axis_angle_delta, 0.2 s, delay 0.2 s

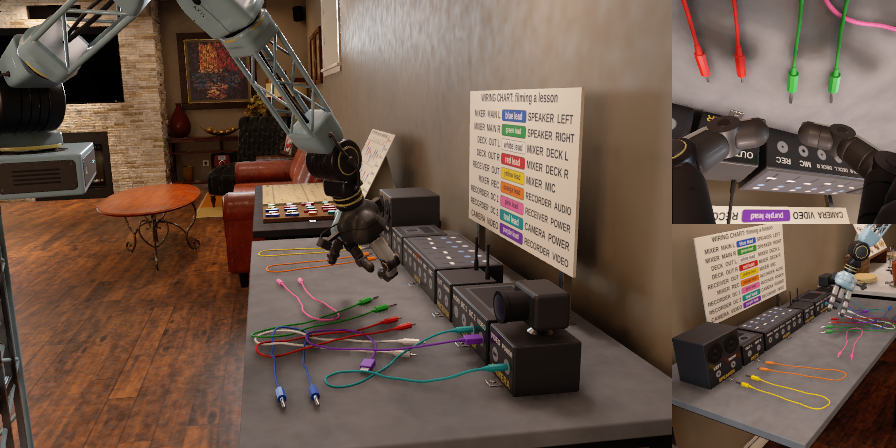R 739 -202 98, 38 19 -91, -28 96 8, 25, tips 0 -26 158, 30 125 156, 0 23 160, -30 125 157. Camera 285 -1398 469, 29 94 -20, 95 -30 -3

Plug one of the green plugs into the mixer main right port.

position: -1.3 7.3 -3.7; rotation: 0.27 0.07 0.96 7.1; thumb: 0.0 0.0 0.0; middle: 0.0 0.1 0.0; ring: 0.0 0.1 0.0
